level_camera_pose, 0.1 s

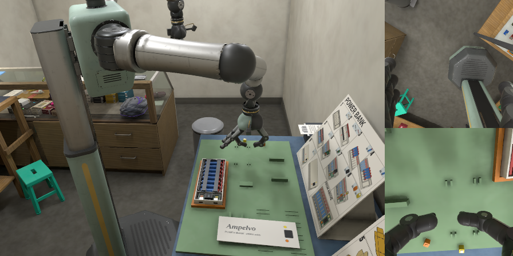R 173 657 968, 0 100 0, -99 0 16, 22, tips 0 -23 129, 23 102 129, 0 18 131, -23 99 132. L -90 433 1478, 0 100 0, 34 0 -94, 126, tips 0 76 145, 23 -74 147, 0 -74 147, -23 -74 147. Base. Camera 735, -3 50 87, 100 7 0
R543664492500600500401500516022t500500500i500500500m500500500r500500500 L478608619500600500534500406126t500500500i500500500m500500500r500500500 B500500500

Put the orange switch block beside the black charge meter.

R547665497500600500401500516021i500499500m500498499r500504496
